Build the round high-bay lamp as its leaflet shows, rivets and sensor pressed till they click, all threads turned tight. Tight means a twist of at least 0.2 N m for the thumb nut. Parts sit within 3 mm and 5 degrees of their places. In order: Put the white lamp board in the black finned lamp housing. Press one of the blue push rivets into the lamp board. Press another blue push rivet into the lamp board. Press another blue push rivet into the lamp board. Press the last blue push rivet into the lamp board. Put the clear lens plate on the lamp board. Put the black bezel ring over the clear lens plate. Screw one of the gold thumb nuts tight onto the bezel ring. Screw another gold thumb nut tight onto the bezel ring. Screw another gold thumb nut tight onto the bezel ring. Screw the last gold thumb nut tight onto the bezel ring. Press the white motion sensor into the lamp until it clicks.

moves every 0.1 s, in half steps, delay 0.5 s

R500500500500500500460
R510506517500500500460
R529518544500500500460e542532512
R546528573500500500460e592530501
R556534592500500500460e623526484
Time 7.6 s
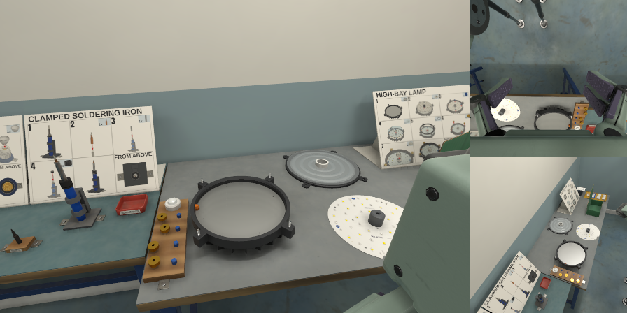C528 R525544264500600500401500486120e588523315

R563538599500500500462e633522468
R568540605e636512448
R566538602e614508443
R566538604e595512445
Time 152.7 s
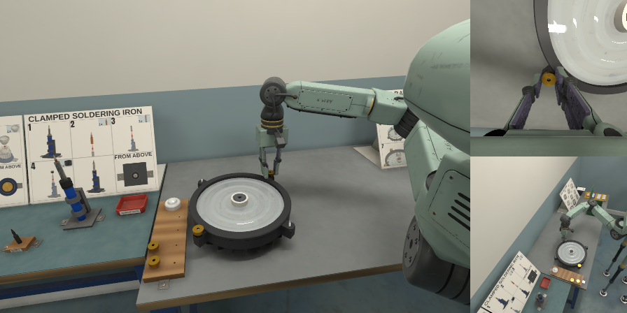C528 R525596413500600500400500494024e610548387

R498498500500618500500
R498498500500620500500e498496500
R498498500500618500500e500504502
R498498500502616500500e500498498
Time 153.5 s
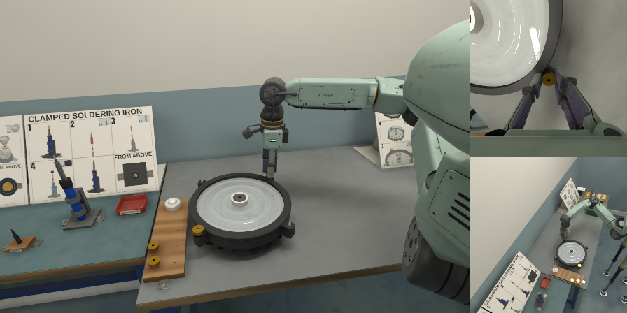C528 R525596413500600500515500599024e610538384

R500498500500616500500e500504502
R500498500500616500500e500500500
R500498500500618500500e498498500
R500498500500618500500e498498500
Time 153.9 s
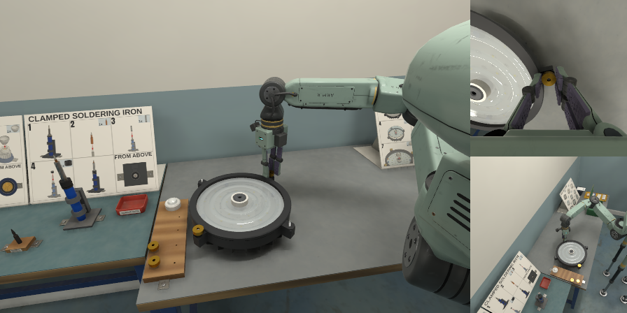C528 R525596413500600500580500560024e610538383

R500498500500616500500e497490497
R500498500500618498500e498498500
R500498500500620498500e498498500
R500498500500592500500
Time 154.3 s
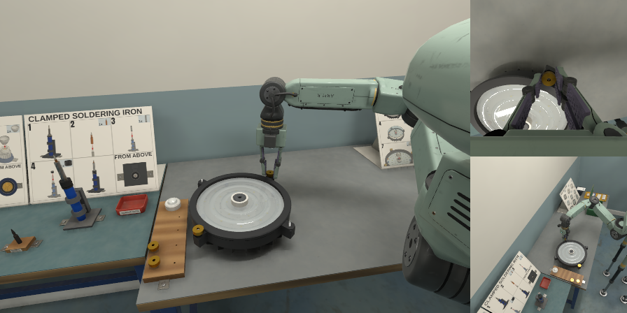C528 R525596413500600500597500476024e610539384

R500498500500546500500
hold
hold
hold
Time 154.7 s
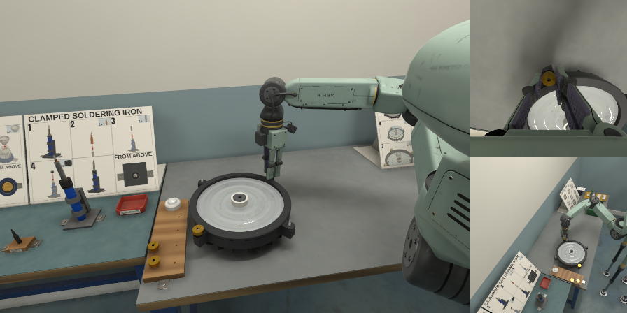C528 R525596413500600500532500405024e610538383

hold
R500496500
hold
hold
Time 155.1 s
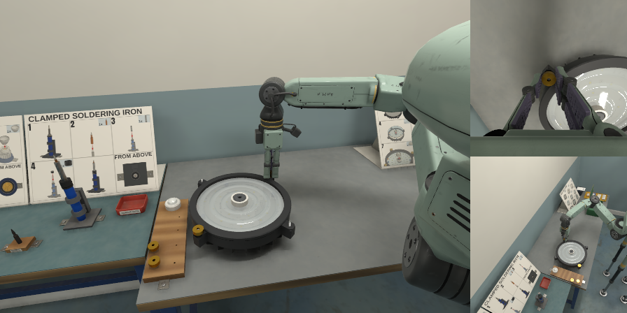C528 R525596413500600500502500400024e610536383

R498496500500500500510
R498496500500500500508
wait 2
R502502500500492500500
R502502499500476500500
R500500498500448500500
R500500500500412500500
R500500500500390500500
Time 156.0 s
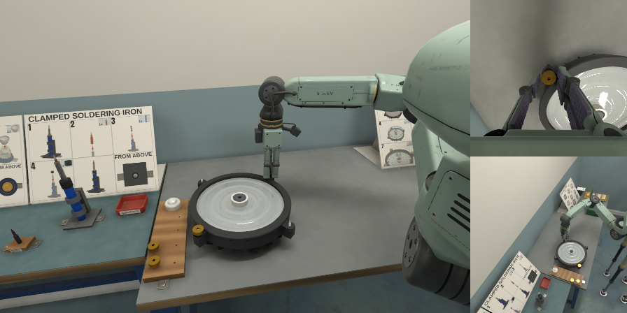C528 R524595413500600500502500400032e610536383

R500502500500382500500e501540515
R498500500500382500500
R500502500500382500500
R500500500500384500500
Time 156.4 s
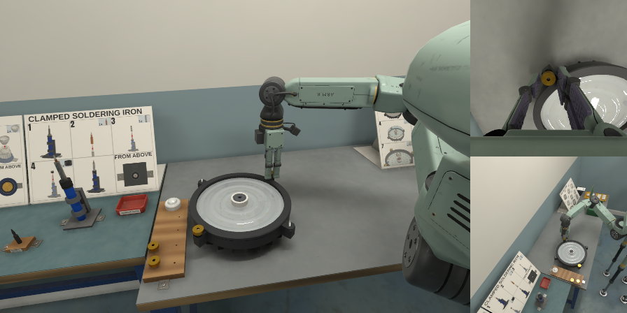C528 R525596413500600500522500402032e610538383

R500500500500384500500
R500500500500380500500e495506503
R500500500500380500500
R500500500500382500500
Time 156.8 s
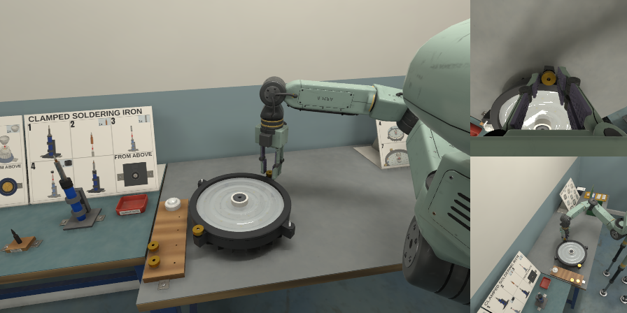C528 R525596413500600500588500453032e611545386

R500500500500382500500e498494500
R500500500500384500500e501484496
R500498498500382500500
R500502500500380500500e498496500
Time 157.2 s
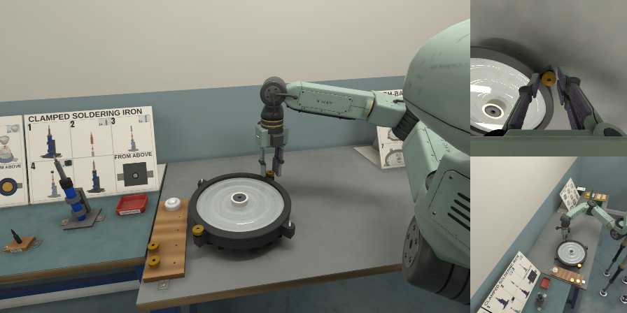C528 R525596413500600500596500527032e610549387

R500502500500380500500
R500498500500380500500e500508502
R500500500500382500500e498496500
R500500500500382500500e500492498
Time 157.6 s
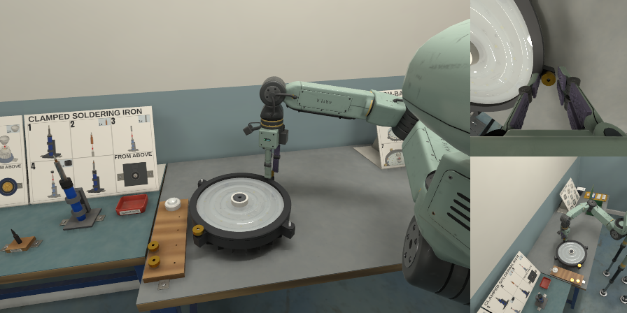C528 R525596413500600500540500592032e610549387

R500500500500382500500
R500500500500382500500e500500500
R500500500500384500500e503490497
R500500500500382500500
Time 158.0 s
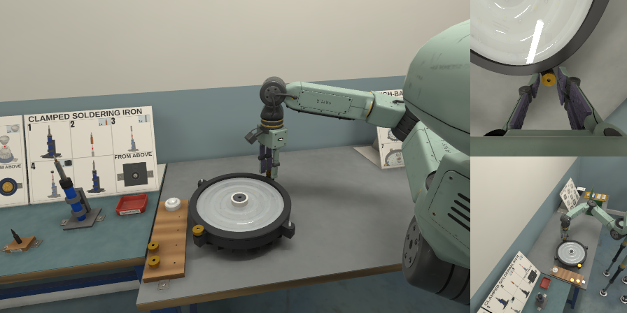C528 R525596413500600500444500583032e610550387

R500500500500380500500
R500502500500406500480
R500500500500456500500
hold
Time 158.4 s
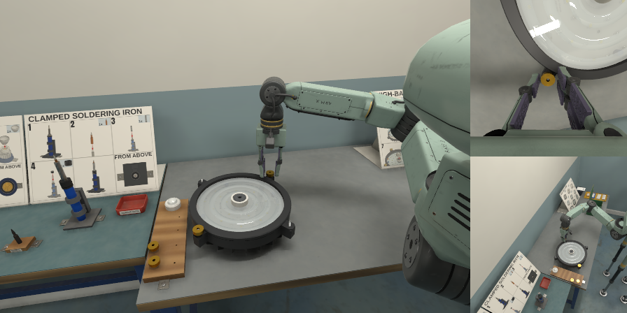C528 R525596413500600500400500509032e610550387

hold
R499500498500500500500
hold
R499500498500526500500
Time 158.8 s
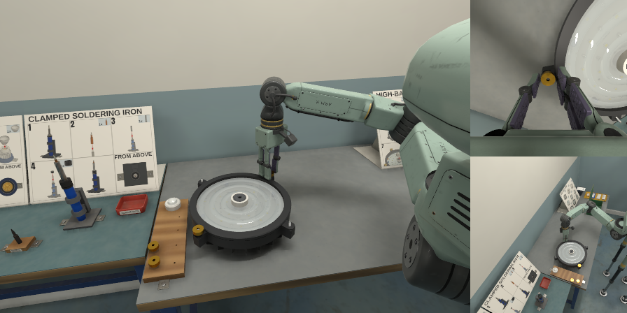C528 R525596413500600500426500433032e610553388

R499500498500572500500
R499500498500604500500
R499500498500616500500
R499500498500618500500
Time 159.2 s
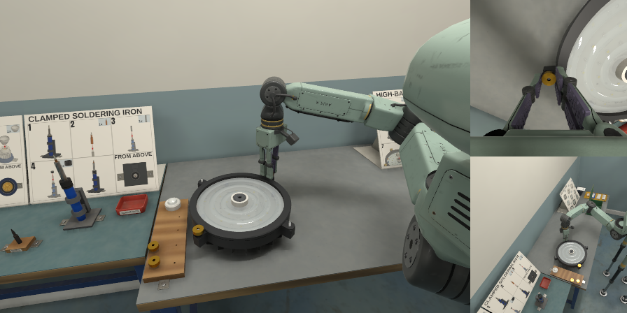C528 R525596413500600500429500430024e610553388

R498500500500618500500
R498500500500618500500
R498498500500618500500
R498498500500614500500
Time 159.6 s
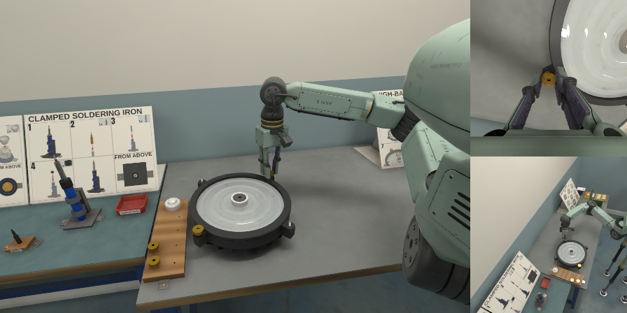C528 R525596413500600500405500468023e610550387

R498498500500616500500
R498498500500614500500e499492498
R498498500500616500500
R498498500500616500500e500500500
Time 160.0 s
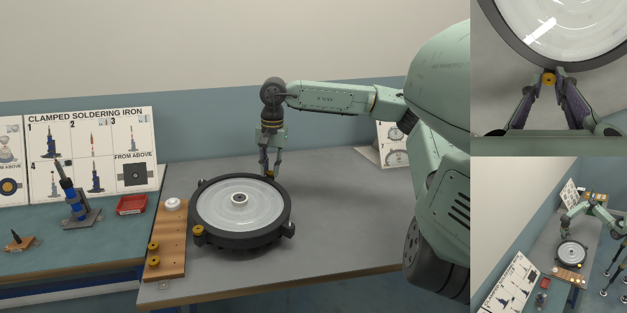C528 R525596413500600500415500553023e611544386

R498498500500616500500e500500500
R498498500500616500500e500500500
R498498500500614500500e500500500
R498498500500614500500e498496500
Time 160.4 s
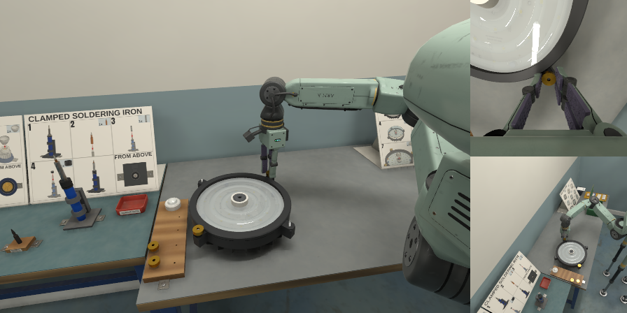C528 R525596413500600500485500599023e610539384

R498498500500616500500e500504502
R498498500500606500500
R500498500500586500500e499492498
R500498500500556500500e498502501
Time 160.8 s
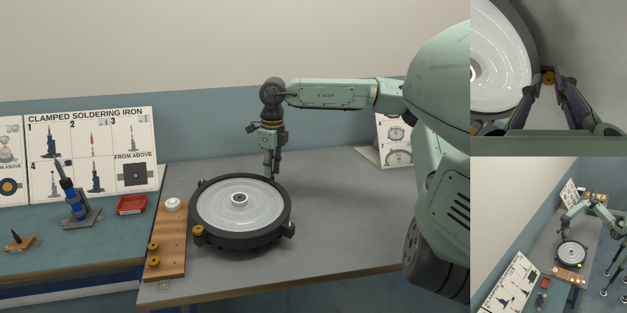C528 R525596413500600500558500582023e610538384

R500498500500526500500
hold
hold
R500498500500548500500e499492498
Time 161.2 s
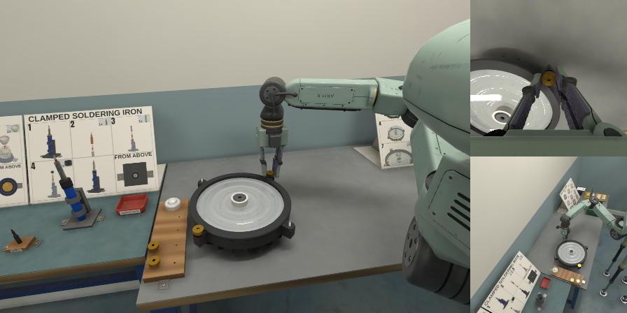C528 R525596413500600500600500501024e610538384

R500498500500596500500e500504502
R498498500500614500500
R499500498500616500500e500504502
R499500498500616500500e500504502
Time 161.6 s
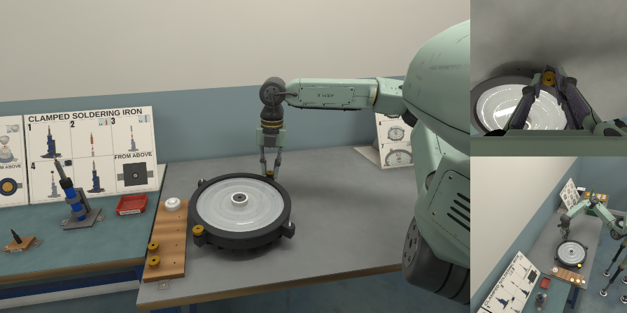C528 R525596413500600500597500477024e610538384

R500500500500606500500
R499500498500568500500
hold
R499500498498504500500
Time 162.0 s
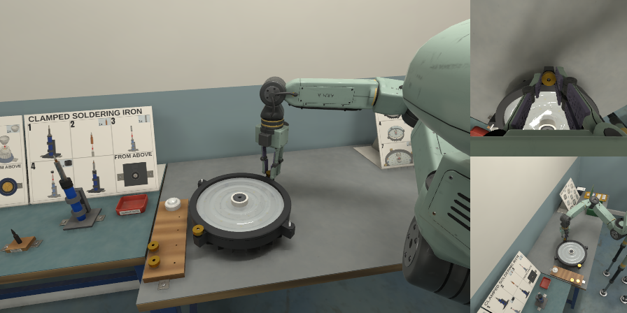C528 R525596413500600500570500429024e610538383

hold
hold
R500500498500500500510
R500500498500500500508
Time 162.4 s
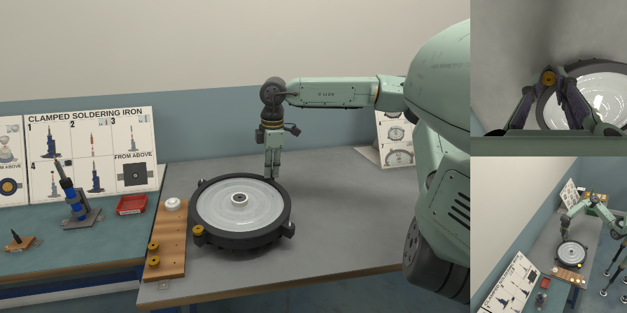C528 R525596413500600501507501400024e610536383

hold
R500500500
R500500500498498500500
R500500502500484500500
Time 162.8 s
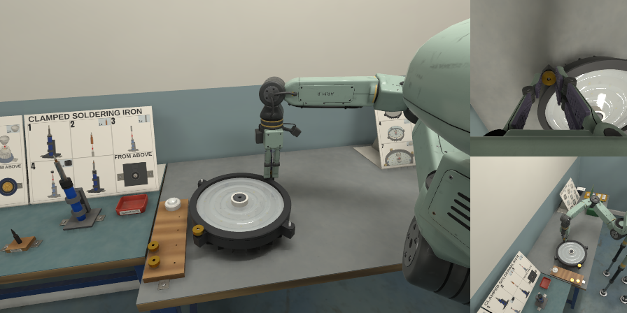C528 R525596413500600500505500400023e610536383

R501502502500466500500
R502500500500438500500
R500500500500414500500
R500500500500404500500e501536513
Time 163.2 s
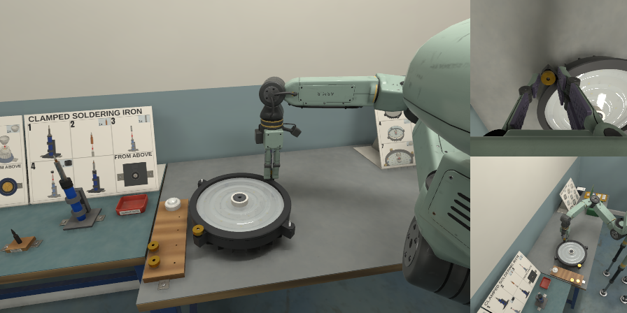C528 R525596413500600500505500400032e610536383

R500500500500402500500
R500500500500402500500
R500500500500408500480
R500500500500444500500
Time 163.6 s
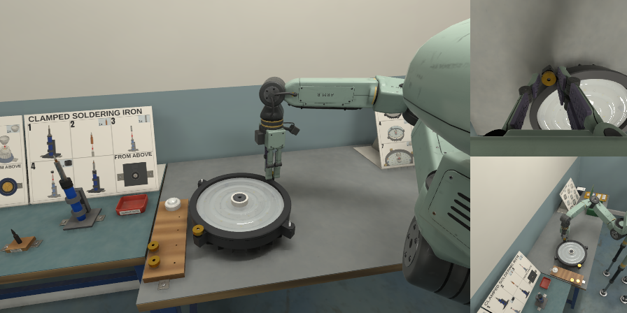C528 R525596413500600500531500405032e610538384

hold
hold
hold
hold
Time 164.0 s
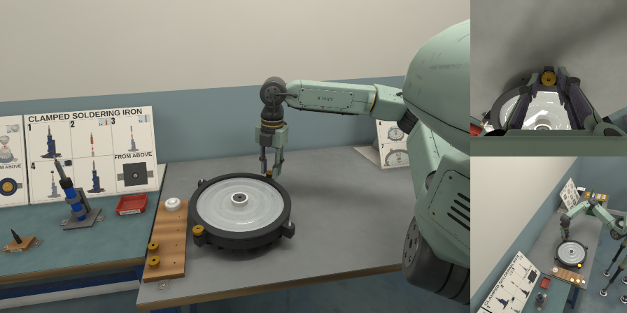C528 R525596413500600500587500451032e611545386

R500500500500508500500
R500500500500548500500
R500500500500590500500
R500500500500610500500e500474492
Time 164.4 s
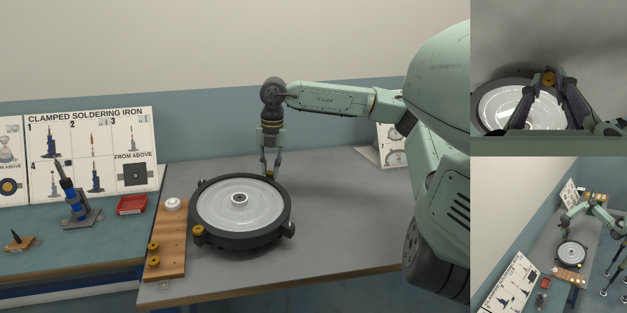C528 R525596413500600500597500474024e611546386

R500500500500614500500
R500500500500612500500
R500500500500606500500
R500500500500566500500
